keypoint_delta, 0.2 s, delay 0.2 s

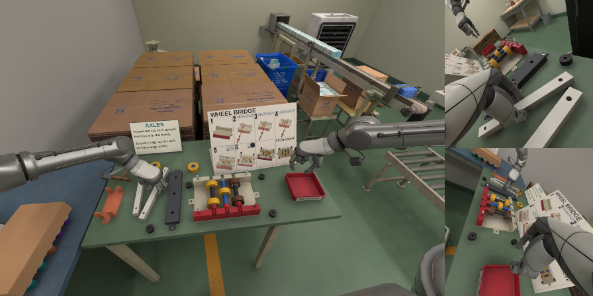R 289 512 421, 0 100 0, -92 0 40, 18, tips 15 27 134, 16 75 136, 7 47 80, -11 43 71. L -282 645 419, 0 100 -1, -99 0 14, 15, tips 16 -34 134, 26 -65 136, 6 -65 135, -11 -47 60. Base. Camera 665, 0 69 72, 100 0 0

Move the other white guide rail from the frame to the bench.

R500500500496500502504500498t499500500i500499500m500500500r500500500 L501502499494499501503499500t500502500i500498500m500498500r500500500 B500500500
